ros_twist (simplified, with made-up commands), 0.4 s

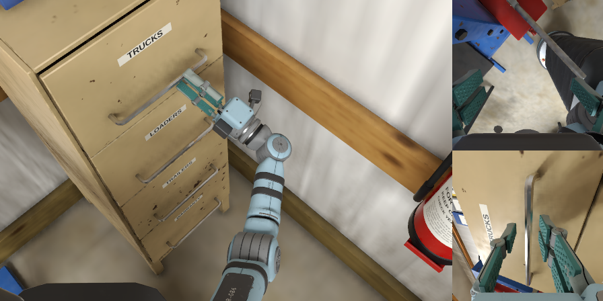R 616 -168 69, 56 76 34, 25 25 -94, 34. L 198 375 260, 0 0 -100, 0 -100 0, 120. Camera 18 -263 821, 49 2 -87, 0 -100 -3

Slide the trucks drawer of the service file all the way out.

right_twist: {linear: {x: 0.028, y: 0.040, z: 0.017}, angular: {x: 0.00, y: 0.00, z: 0.00}}
right_gripper: {position: 0.032}
left_twist: {linear: {x: 0.000, y: 0.000, z: 0.000}, angular: {x: 0.00, y: 0.00, z: 0.00}}
left_gripper: {position: 0.120}
